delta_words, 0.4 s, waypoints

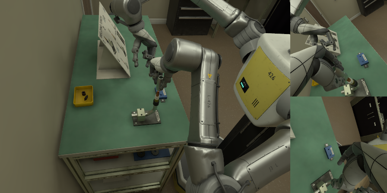R 23 470 622, -8 87 -48, 82 33 47, 27, tips 14 21 134, 16 81 136, 7 47 80, -11 44 72. L 93 461 494, 0 100 0, 35 0 -94, 17, tips 16 -32 134, 26 -65 135, 7 -66 135, -11 -47 60. Base. Camera 688, 6 74 67, 100 -8 0

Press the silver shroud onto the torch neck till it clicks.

R right 0 close 1t500500500i500500500m500500500r500500500 L left 1 down 18 away 1 tipleft 1 close 15t499483495i498510496m500506498r500501500 B500500500
